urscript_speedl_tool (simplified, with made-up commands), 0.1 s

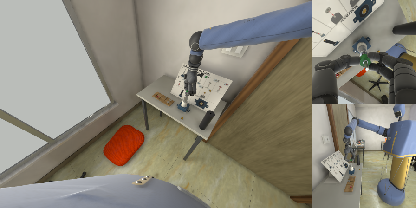R 240 535 600, 1 100 -9, 10 -9 -99, 15, tips 0 -19 158, 15 18 160, -15 18 160. Base. Camera 717, 0 74 67, 100 0 0

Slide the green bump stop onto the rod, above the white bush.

speedl(in_tool([-0.003, -0.006, 0.093, 0.00, 0.00, 0.00]), a=5)
rq_move(254)
set_thumb([0.000, 0.000, 0.000])
set_index([0.000, 0.000, 0.000])
set_middle([0.000, 0.000, 0.000])
set_base([0.000, 0.000, 0.00])
